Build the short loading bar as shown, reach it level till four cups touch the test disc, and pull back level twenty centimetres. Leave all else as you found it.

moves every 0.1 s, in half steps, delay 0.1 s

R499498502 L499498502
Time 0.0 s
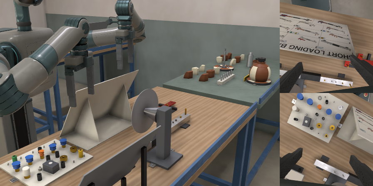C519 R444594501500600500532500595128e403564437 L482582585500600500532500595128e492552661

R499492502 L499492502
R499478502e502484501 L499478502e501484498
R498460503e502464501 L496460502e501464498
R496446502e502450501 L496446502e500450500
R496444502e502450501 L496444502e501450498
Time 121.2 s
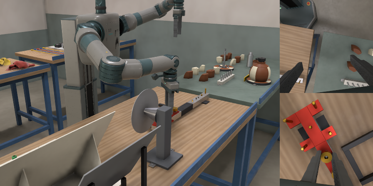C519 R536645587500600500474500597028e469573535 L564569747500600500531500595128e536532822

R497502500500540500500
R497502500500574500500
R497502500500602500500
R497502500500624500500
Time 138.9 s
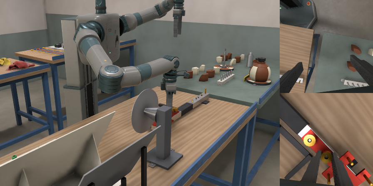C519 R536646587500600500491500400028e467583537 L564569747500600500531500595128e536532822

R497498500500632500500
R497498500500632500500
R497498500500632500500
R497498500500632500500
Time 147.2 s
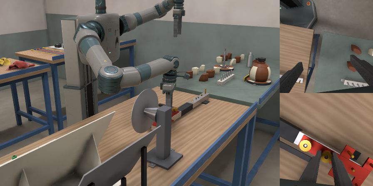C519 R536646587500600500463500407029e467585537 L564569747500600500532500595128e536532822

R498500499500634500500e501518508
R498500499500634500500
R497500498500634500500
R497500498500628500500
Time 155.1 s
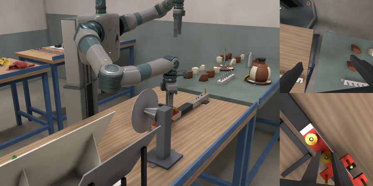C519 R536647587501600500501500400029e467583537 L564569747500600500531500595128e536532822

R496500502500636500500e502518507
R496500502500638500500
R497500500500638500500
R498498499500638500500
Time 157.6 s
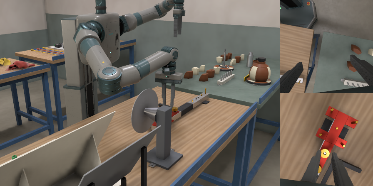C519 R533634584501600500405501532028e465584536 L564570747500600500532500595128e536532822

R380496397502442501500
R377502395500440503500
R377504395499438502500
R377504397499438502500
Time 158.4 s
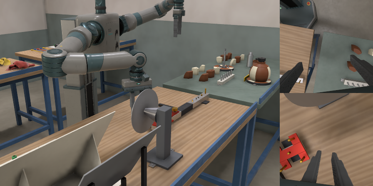C519 R493633550500600500407500464028e411561525 L564569747500600500531500595128e536532822

R378502396500438500500
R378502396500438500500e397410537
R375502396500438500500e409414541
R375502396500438500500e424430541
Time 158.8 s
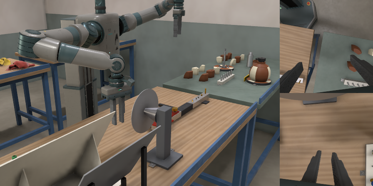C519 R472634532500600500426500432028e390543530 L564569747500600500531500595128e536532821

R375504396499438502500
R377504397497438500500
R390514407497444500500
R409534424500454500500
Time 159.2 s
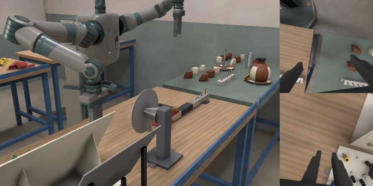C519 R451635514500600500455500410028e378531537 L564569747500600500531500595128e536532821

R438546449500468500500
R465548474
R484534491
hold
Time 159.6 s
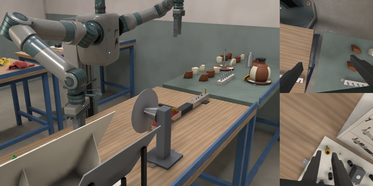C519 R439642503501600501476501403028e375530539 L564569747500600500531500595128e536532821

hold
R499498502
hold
hold
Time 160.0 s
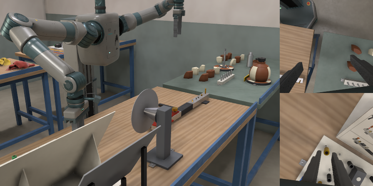C519 R438644503500600500476500403028e376530538 L564569747500600500532500595128e536532821

hold
hold
R499498504
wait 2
R499496502
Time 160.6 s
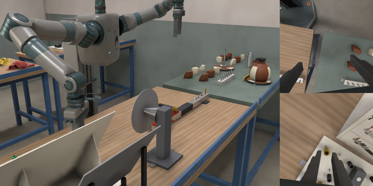C519 R438644503500600500476500403028e376530538 L564569747500600500531500595128e536532821

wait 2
R499512502
R499526502
R500538500500498500500
R498538499
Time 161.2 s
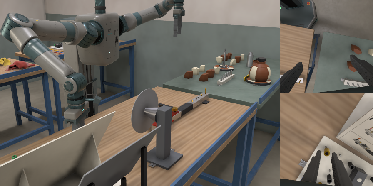C519 R438646503500600500476500403028e377531538 L564569747500600500531500595128e536532821

R500534500
R499526502
R499514502
hold
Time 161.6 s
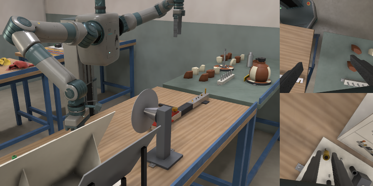C519 R438652502500600500477500403028e379534536 L564569747500600500531500595128e536532821

R499500502
R499498502500500500472
hold
R499498502
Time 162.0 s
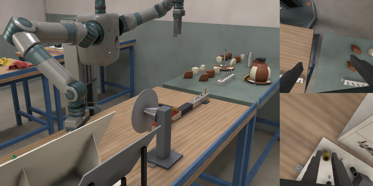C519 R438653502500600500477500403017e379534536 L564569747500600500531500595128e536532821

hold
hold
hold
R498480503
R498460503
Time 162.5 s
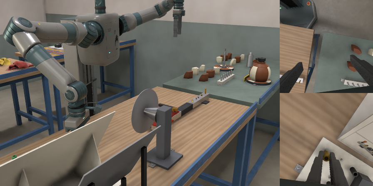C519 R438653502500600500477500403017e379534536 L564569747500600500531500595128e536532821

R499432502e475480516
R502414504e473476520
R516400519e476476519
R534400541e484476515
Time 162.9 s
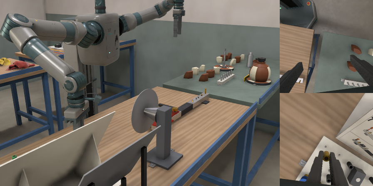C519 R438642503500600500477500403017e376531538 L564569747500600500531500595128e536532821

R564426571e502494501
R588460596e522516484
R605488614
R609496617
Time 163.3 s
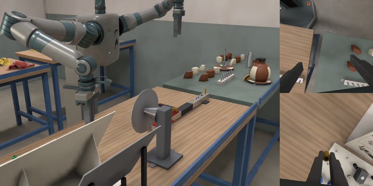C519 R450631515500600500477500403017e375528539 L564569747500600500531500595128e536532821

R610498620
R610496620
R610496620
R609496617
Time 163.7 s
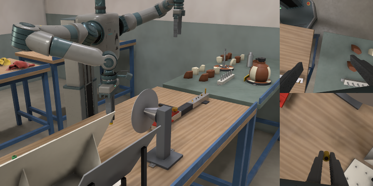C519 R469630535500600500477500403017e386538532 L564569747500600500532500595128e536532821

R609498617
R611498619
R610498620e659616485
R611496619e674604498
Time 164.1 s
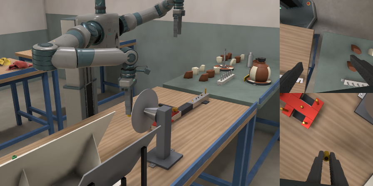C519 R489630555500600500477500403017e406557525 L564569747500600500531500595128e536532821

R608496619
R608496619500498500500
R608496619
R610496620e680542547
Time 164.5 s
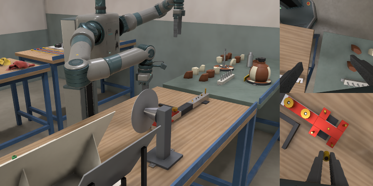C519 R508630575500600500478500403017e435574526 L564569747500600500532500595128e536532821

R611496619e674504551
R609496617e667484558
R609496617500500497500e656472562
R607496618e650484577
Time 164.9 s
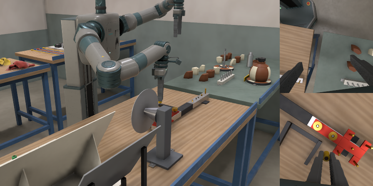C519 R528630596499600500478500402017e466578535 L564569747500600500531500595128e536532821

R609496617e641488586
R609496617e633482593
R609496617e627474601
R608496616
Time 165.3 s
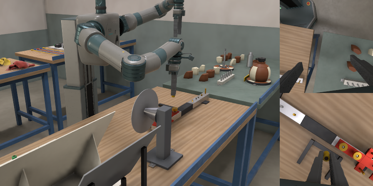C519 R547629616499600500478499402017e491575549 L564569747500600500531500595128e536532822

R608496616
R608498616
R611496616
R609496615500498497500
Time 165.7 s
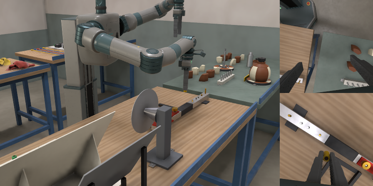C519 R566629636499600500478499402017e511572568 L564569747500600500531500595128e536532822

R609496615
R604502611
R589520595
R568540573
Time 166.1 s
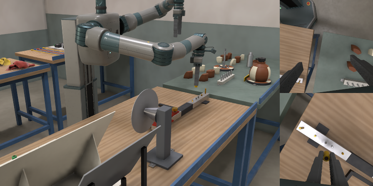C519 R585629656499600499479499402017e525569593 L564569747500600500531500595128e536532822

R539548542
R518544519502500497500
R504528501
hold
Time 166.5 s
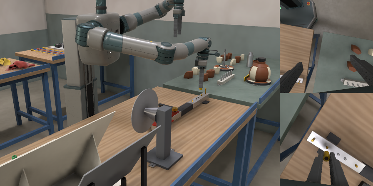C519 R592637664500600499479499402017e529571607 L564569747500600500531500595128e536532821

R497502498
hold
hold
hold
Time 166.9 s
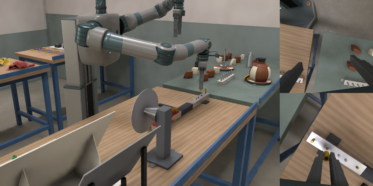C519 R593638664500600500479500402017e529572607 L564569747500600500532500595128e536532821

hold
R496498495
R495498494
hold
hold
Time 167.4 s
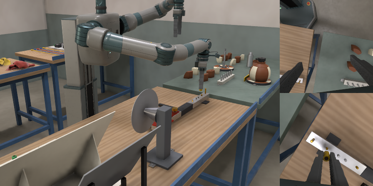C519 R592638663500600500479500402017e529572606 L564569747500600500531500595128e536532821

hold
R504508498
R510516497
R510522497
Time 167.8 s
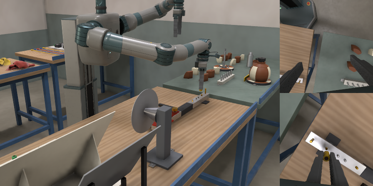C519 R593638663500600500479500402017e529572606 L564569747500600500531500595128e536532821

R507522498
R502522497
R500520497
R498520499
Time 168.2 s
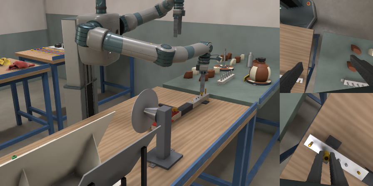C519 R594643663500600500478500402017e529574608 L564569747500600500531500595128e536532821

R497520500
R497520500
R497516500
R497510498
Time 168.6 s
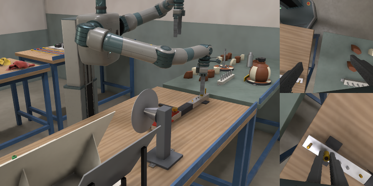C519 R595646663500600500479500402017e528576609 L564569747500600500532500595128e536532821

hold
hold
R496506499
R496502499
R496498499
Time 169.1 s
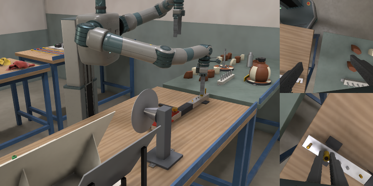C519 R595646663500600500479500402017e528576609 L564569747500600500531500595128e536532821

R496496499
hold
hold
hold
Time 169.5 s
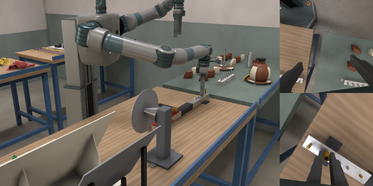C519 R595646663500600500479500402017e528576608 L564570747500600500531500595128e536532821

R496496499500500500521
hold
hold
R498496499
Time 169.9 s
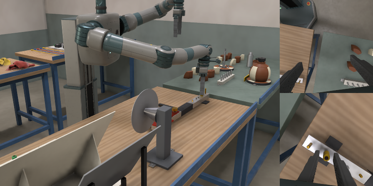C519 R594646663500600500479500402038e528576608 L564569747500600500531500595128e536532821

R498494499
R498482499
R497464498
R497440498
